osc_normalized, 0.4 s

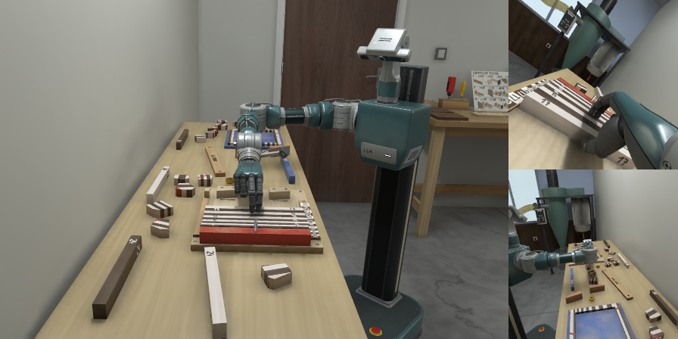R 685 -14 873, 32 36 -88, 63 62 48, 47, tips 15 15 125, 24 77 126, 6 77 126, -10 41 63, -22 39 56. Base. Camera 1421 684 1316, -69 -66 -32, -70 71 3

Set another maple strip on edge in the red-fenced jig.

[-0.008, -0.008, 0.010, 0.000, 0.000, 0.000, 0.12, 0.000, 0.000, 0.000, 0.000, -0.022, 0.000, 0.000, -0.025, 0.000, 0.000, 0.000, 0.010, 0.005, -0.001, 0.009, 0.000, 0.000, 0.000]
